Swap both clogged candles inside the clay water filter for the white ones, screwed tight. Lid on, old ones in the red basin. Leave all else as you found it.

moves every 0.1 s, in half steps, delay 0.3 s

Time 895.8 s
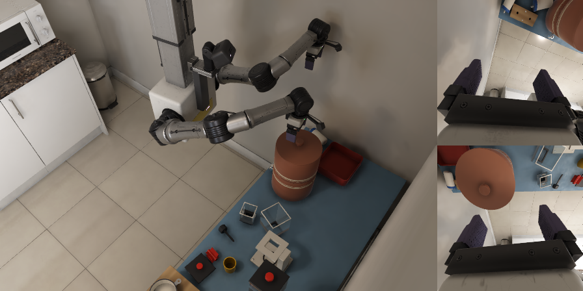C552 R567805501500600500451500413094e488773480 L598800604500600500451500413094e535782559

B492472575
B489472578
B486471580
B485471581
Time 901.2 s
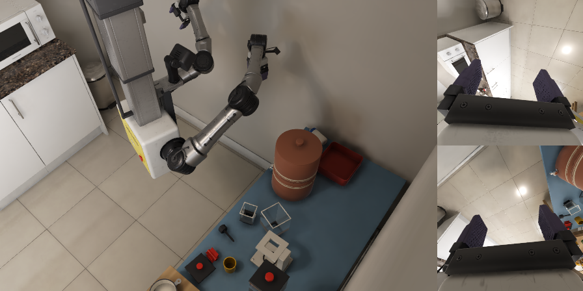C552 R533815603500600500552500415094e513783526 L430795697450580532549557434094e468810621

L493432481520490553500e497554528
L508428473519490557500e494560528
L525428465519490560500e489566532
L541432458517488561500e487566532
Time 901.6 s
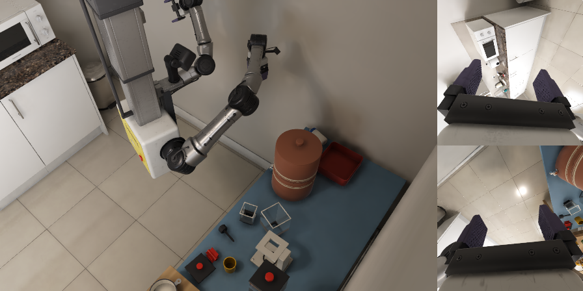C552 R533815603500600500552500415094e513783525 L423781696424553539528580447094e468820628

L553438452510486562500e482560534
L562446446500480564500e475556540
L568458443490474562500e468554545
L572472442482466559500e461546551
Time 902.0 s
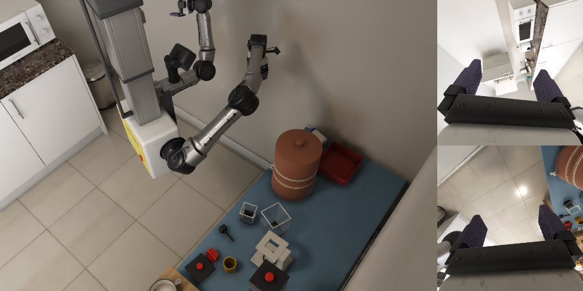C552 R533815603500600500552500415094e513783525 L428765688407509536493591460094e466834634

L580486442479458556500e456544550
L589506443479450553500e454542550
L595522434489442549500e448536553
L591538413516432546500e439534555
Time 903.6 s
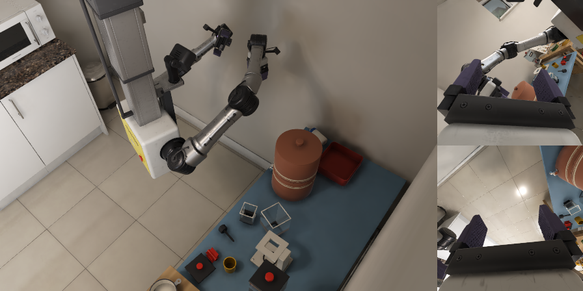C552 R533815603500600500552500415094e513783525 L491794631496477403457588481094e428854669

L509556455557488525500e487430512
L499556465552492522500e486430511
L495558477549492522500e484432507
L490558490546490522500e483436505
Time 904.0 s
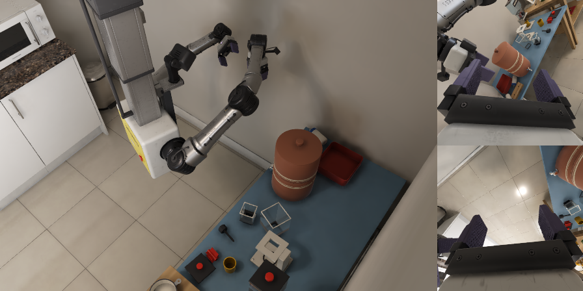C552 R533815603500600500552500415094e513783525 L501811625519525405441580510094e424844673

L486556503545488521500e477444505
L484554512542486518500e476444504
L483556522539486518500e474450502
L478548526536486515500e476452501
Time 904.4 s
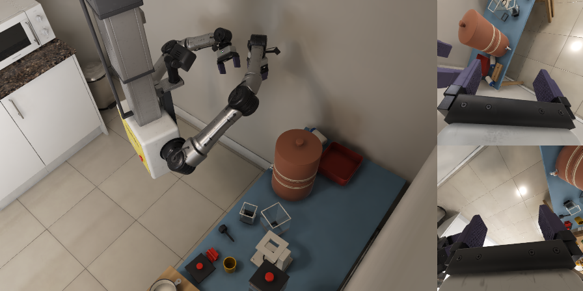C552 R533815603500600500552500415094e513784526 L500824619517561423427561532094e421830674

L477544531534486515500e475454499
L475542538532486513500e475458499
L474538539529486513500e475464499
L472534538528486512500e476466498
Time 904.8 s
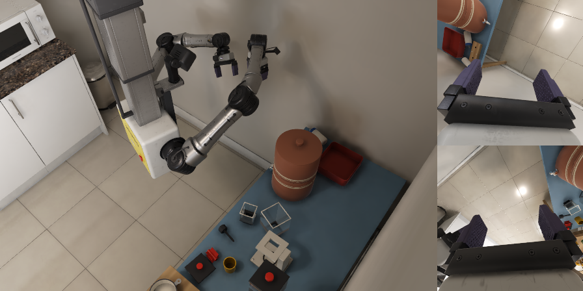C552 R533815603500600500552500415094e513783525 L496835623514583446417539539094e415818675

L471530539525486512500e473468498
L471526539524488510500e477470497
L472524538521490508500e477474497
L472520535518490507500e479478498
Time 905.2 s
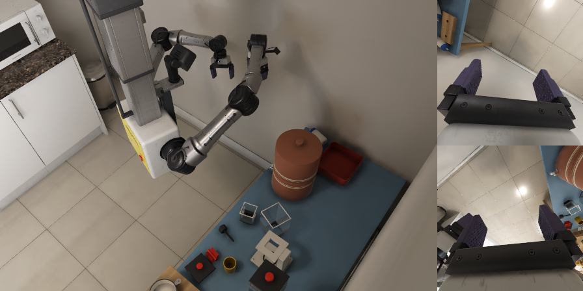C552 R533815603500600500552500415094e513783525 L490844631510594468409522536094e410810675

L472518532515490507500e479480498
L475516529515490507500e482482498
L478514526514490506500e484486498
L481510524511492503500e486486497
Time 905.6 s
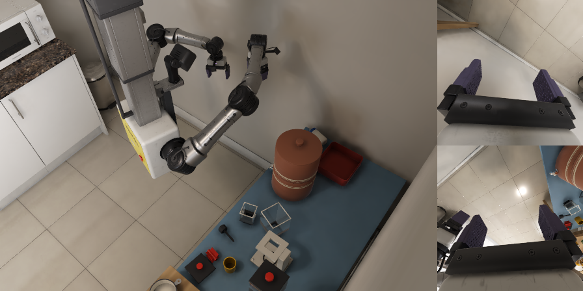C552 R533815603500600500552500415094e513783525 L484850640506599484405510531094e404805674

L483508519510494504500e486488497
L484508515508496503500e490492498
L488506514506496503500e492494500
L491504511504496502500e493494498
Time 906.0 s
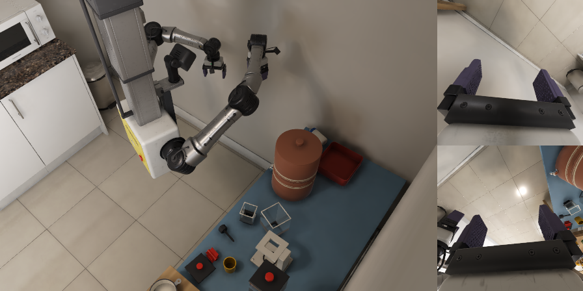C552 R533815603500600500552500415094e513783525 L479853646502600495403504524094e400801674

L494502506
L497500503
hold
hold
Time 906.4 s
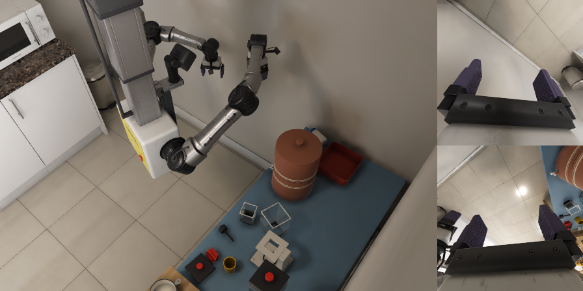C552 R533815603500600500552500415094e513783525 L476854649500600499402500521094e398800674

hold
E492496
E471487
E448477
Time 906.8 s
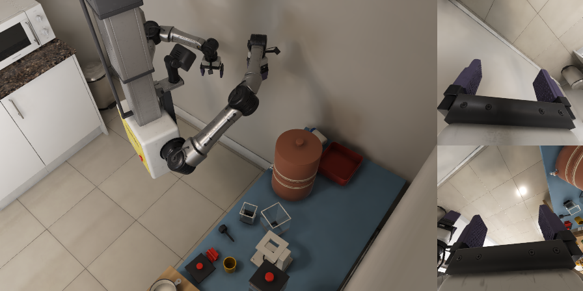C552 R533815603500600500552500415094e513783526 L476854649500600500402500521094e398800674

E437473
E448477
hold
hold
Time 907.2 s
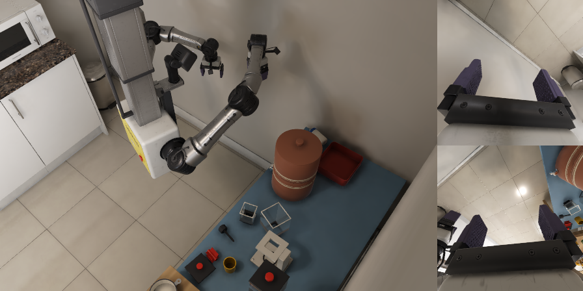C552 R533815603500600500552500415094e513783526 L476854649500600500402500521094e398800674

hold
hold
hold
hold
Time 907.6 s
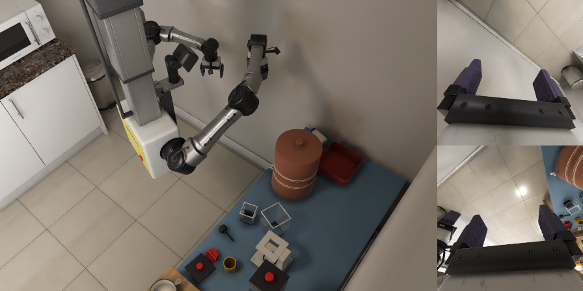C552 R533815603500600500552500415094e513783526 L476854649500600500402500521094e398800674

R502502497500502500466 L503500499502504501467
R513506473499508497500 L512496495502528501500
R527510446499516495500 L524490491500556500500
R540514419498524492500 L535486488500576500500
R547518403498528492500 L539486488500588500500
R552518394499530490500e519488400 L541486489500594500500e540502491
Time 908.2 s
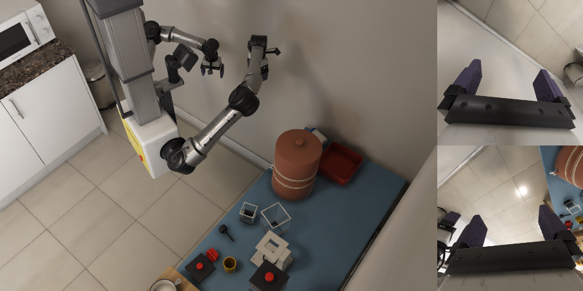C552 R534816601501600500550499413094e514783523 L477854649500600500405500530094e399800673

R553520392499532490500e512490403 L542486487500596500500e542500487
R552518391499532490500e510498404 L542484487500598500500e542504487
R552520391499532490500e508504407 L541484489500598500500e541506489
R552520394500532488500e504506410 L542484487500596500500e542506487
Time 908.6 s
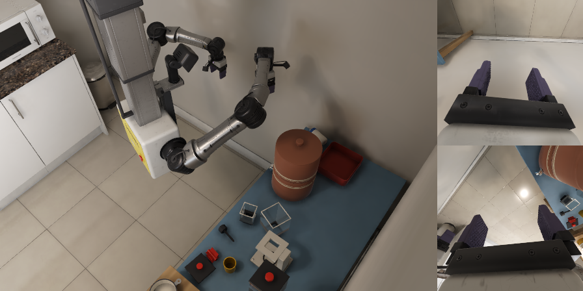C552 R543819584506600498534496406092e520781504 L484851647500600500434500575065e407801672

R552518394502532489500e500510412 L542486487500596500500e543508486
R551518393502532489500e497514413 L541486489500596500500e541508485
R551520393503532488500e502530413 L541484489500596500500
R552520394503530488500e505542415 L542484487500596500500
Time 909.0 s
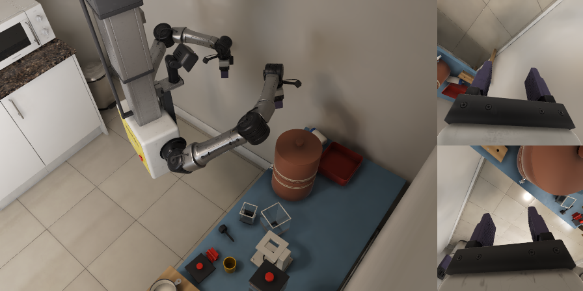C552 R556824557515599495507494400060e521781483 L494847644500600500511500599061e417802669

R549518399502530489500 L542486487500596500500
R541514413503526490500 L542484487500598500500
R531512435502518492500e500536452 L539486488500596500500
R517506463500510496500e504530472 L541484489500596500500
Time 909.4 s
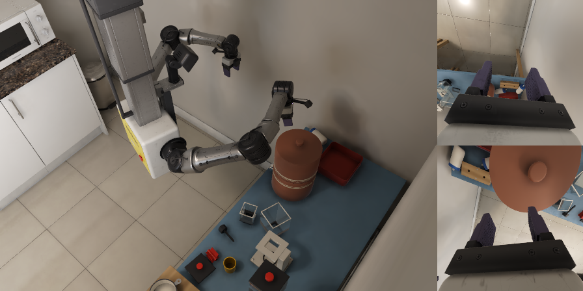C552 R567828534522597493482497402060e522788464 L503844641500600500574500567061e426803666

L541484489500594500500
R502500501 L536486491500584500500
L528490491500568500500
L516496496500538500500
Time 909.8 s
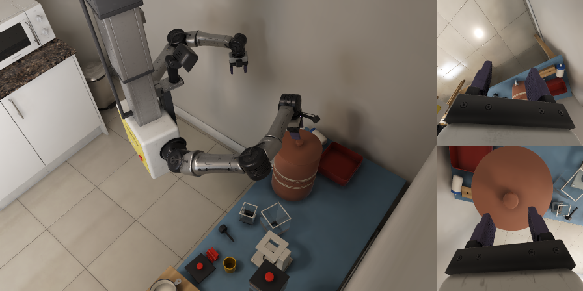C552 R574831519526596491468500405060e521795453 L512840638499600500600501500061e435805661

hold
L500500500
hold
hold
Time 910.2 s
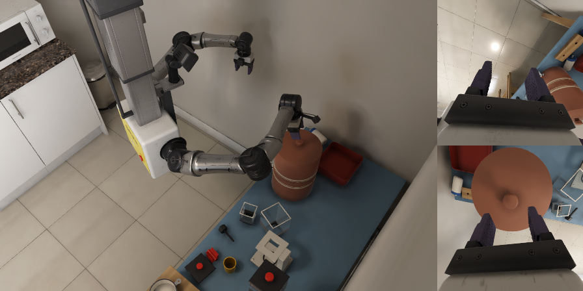C552 R574831519526596491468500405060e522795453 L518838636499600500589501454061e441807657

hold
L499500502
hold
L497500501500502500500
hold
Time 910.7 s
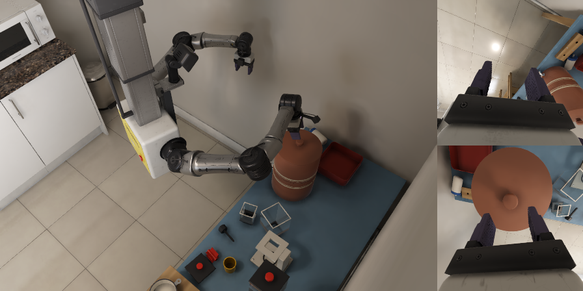C552 R574831519526596491468500405060e522795453 L519838636499600500588501452061e441807657

hold
hold
R505520499500500500497
R512542495
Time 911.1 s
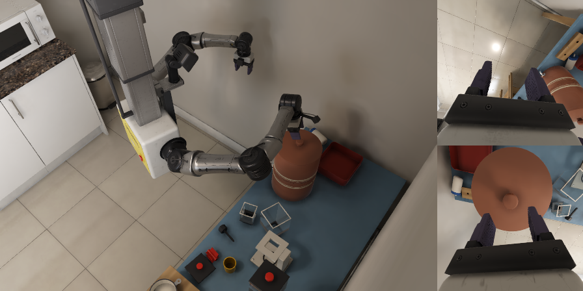C552 R574831519526596491468500405060e522795453 L518838637499600500587501452061e441807657

R516558493
R516564493
R515558495
R511544497
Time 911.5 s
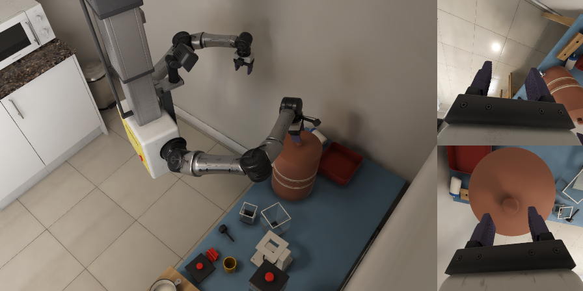C552 R576837519526596491468500405059e522797453 L518838637499600500588501452061e441807657

R505524499
hold
R501500498
R501500498500500500460
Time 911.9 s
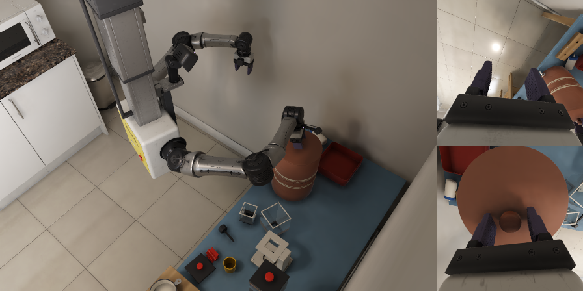C552 R579848518526596491468500405057e525802452 L518838637499600500588501452061e441807657

R500500500500500500460
R500500500500500500460
hold
R500500500500500500460
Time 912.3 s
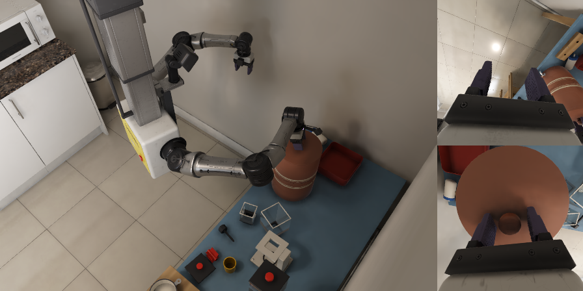C552 R579849517526596491468500405057e525803451 L518838637499600500588501452061e441807657

R500500500500500500460
R500500500500500500464
hold
hold
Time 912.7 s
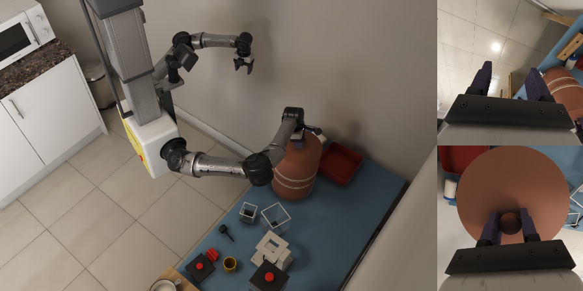C552 R579849517526596491468500405036e525803451 L518838637499600500588501452061e441807657

hold
R500476500
R507454492
R528452463
R550464430 L503498499
R563480407
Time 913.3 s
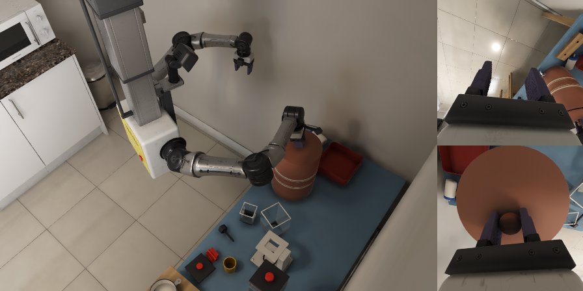C552 R579846517526596491468500405035e525802452 L518838637499600500588501452061e441807657

R569490401
R572498401e495514481
R571498402e497510489
R572496401e502510497
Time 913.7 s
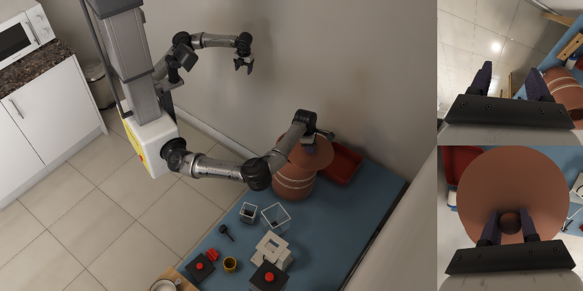C552 R590840501526596491468500405035e523804447 L518838637499600500588501452061e441807657

R570498400e508510507
R571508402e513512517
R566526411
R547560435
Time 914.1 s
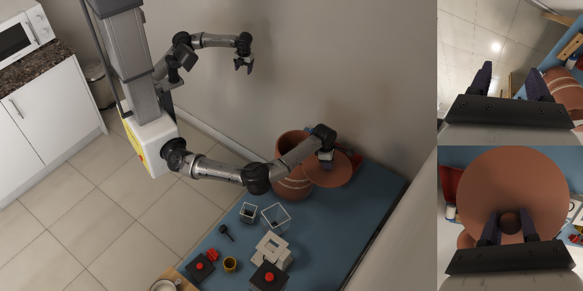C552 R605840479526596491468500405035e523807444 L518838637499600500588501452061e441807657

R528594463
R511614485
R504620498
R502620501
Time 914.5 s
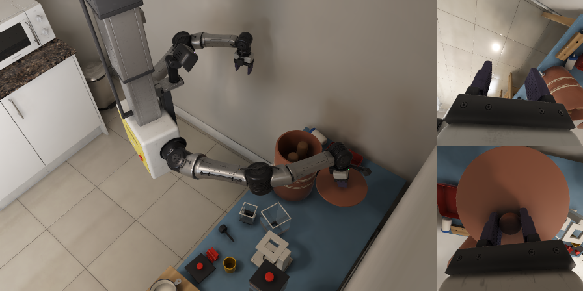C552 R617850462526596491468500405035e526812447 L518838637499600500588501452061e441807657

R501620503
R500620504
R500620504
R501620503
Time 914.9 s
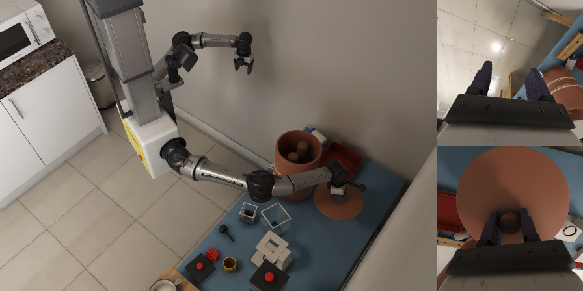C552 R618877461526596491468500405035e527823445 L518838637499600500588501452061e441807657

R501618503
R500612504
R498602503
R499576502
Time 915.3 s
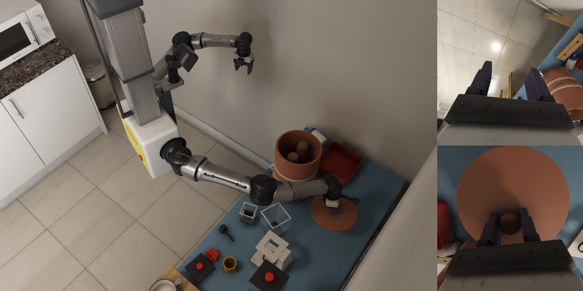C552 R618904461526596491468500405035e530834448 L518838637499600500588501452061e441807657

R502548501
R503530502
R502522501500500500523
R502512501
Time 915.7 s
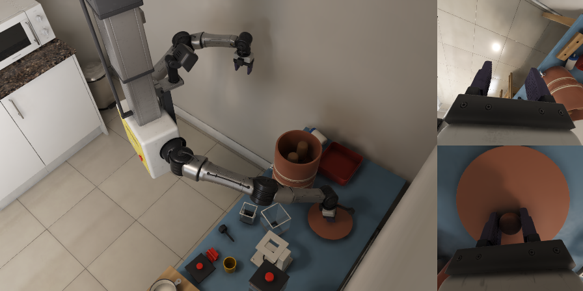C552 R618924461526596491468500405035e532846454 L518838637499600500588501452061e441807657

hold
hold
R500500500
hold
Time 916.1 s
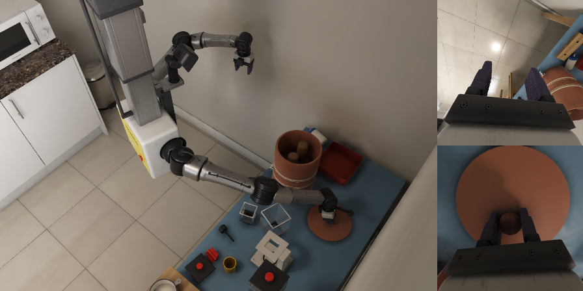C552 R618928461526596491468500405035e532850457 L518838637499600500588501452061e441807657

hold
hold
hold
hold
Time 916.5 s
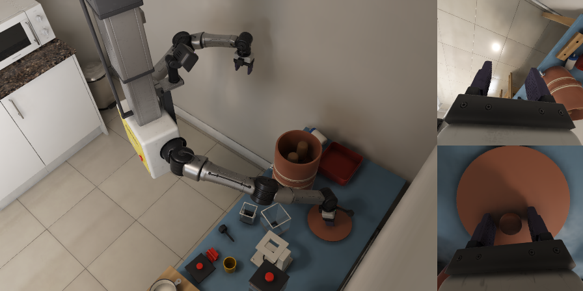C552 R618928461526596491468500405058e532850457 L518838637499600500588501452061e441807657

hold
hold
R501500503
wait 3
R498476499 L500506504500520500500
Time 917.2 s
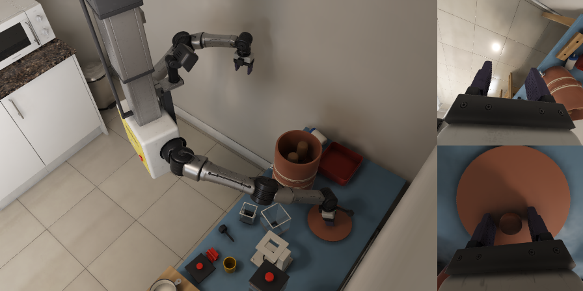C552 R618928462526596491468500405058e532850457 L518838637499600500588501452061e441807657

R500450500 L496512511500544500500
R501422498 L495516516500566500500e491510511
R500404500 L493518519500578500500e490512513
R500394500 L494516518500570500500e491514511
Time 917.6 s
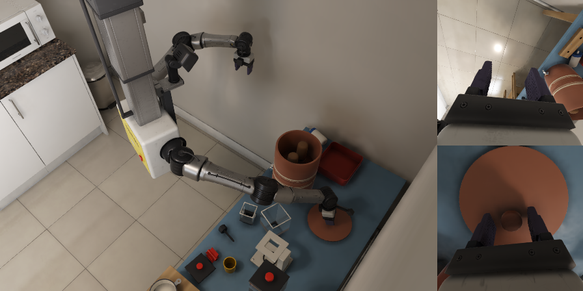C552 R618924462526596491468500405058e532848456 L518839637499600500582501443061e441807657

R497394501 L495514513500554500500
R493392500e487448474 L499506506500530500500
R489392503501500503500e487450479 L499502502500510500500
R484392504501500505500e486456480
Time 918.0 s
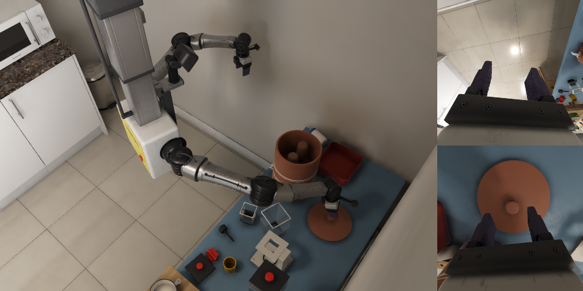C552 R618903462526596491468500405058e530837449 L517842641500600500543500410061e439810660

R477392508501500505500e484460479
R471392506501500505500e483462478
R465394508503500506500e482462480
R460394509503500506500e481462482
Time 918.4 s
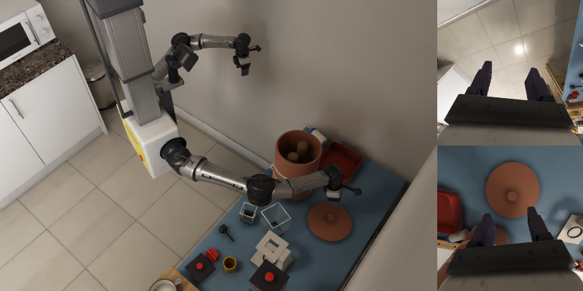C552 R615879462524597492468500405058e527826443 L517843642500600500534500406061e438811660

R455396511502500508500
R452398511503500511500
R455404511503500511500
R463422508
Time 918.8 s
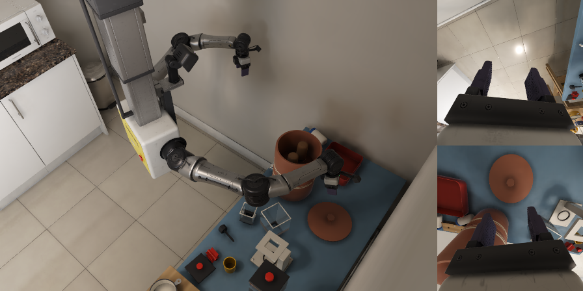C552 R607855464520598494468500405058e522818438 L517843642500600500535500406061e438811660

R473446507501500505500
R486472504
hold
hold
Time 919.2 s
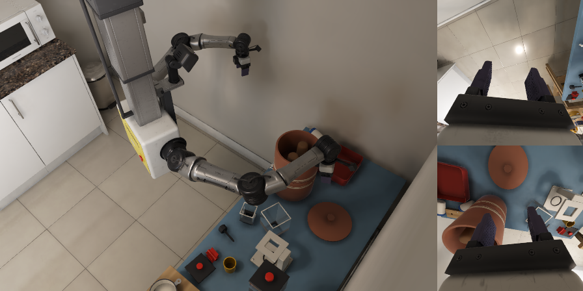C552 R598837466515599495468500405058e519812436 L517843642500600500535500406061e438811660

hold
hold
B501500496
B503501487
B506502477
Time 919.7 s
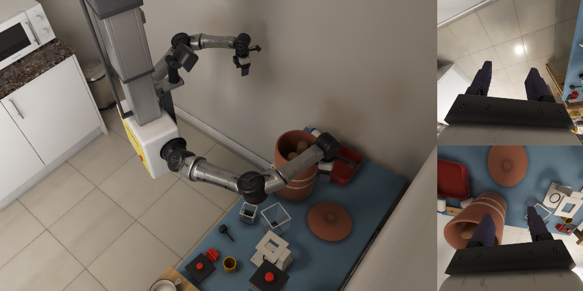C552 R597834466513599496468500405058e519811436 L517843642500600500535500406061e438811660

B509503468
B511505459
B513506450
R499500502 B515506443
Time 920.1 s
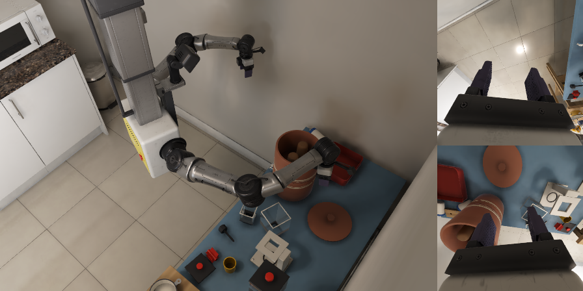C552 R594835458513599495464500407058e516811433 L523843637500600500530500405061e444811660

B517508437
B518510432
B519512427
B520514423
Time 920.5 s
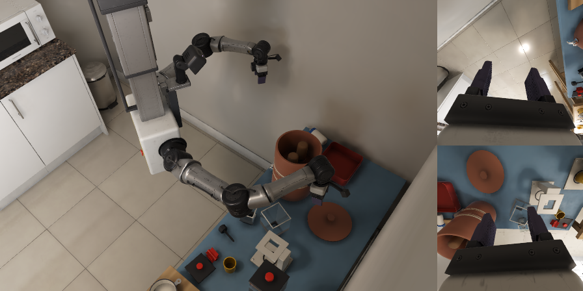C552 R584834435512599493449500414058e504811423 L542843623500600500515500401061e466811658

B520515421
B519516420
B517518421
B516519422
